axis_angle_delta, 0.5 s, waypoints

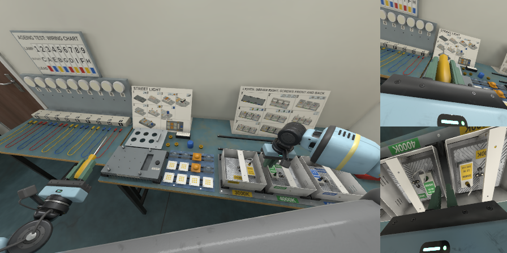R 385 -424 99, 0 1 -100, 26 96 1, 13. L 420 330 222, 98 -19 0, -19 -98 0, 27. Base. Head -8 42. Camera 112 -11 637, 74 -10 -67, -14 -99 0

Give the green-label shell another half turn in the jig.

right position: 0.1 -0.2 -3.0; rotation: -0.03 -0.96 0.28 0.1
left position: 0.0 0.0 0.0; gripper: 0.0
base: 0.0 0.0 0.0
head: -0.1 -0.1
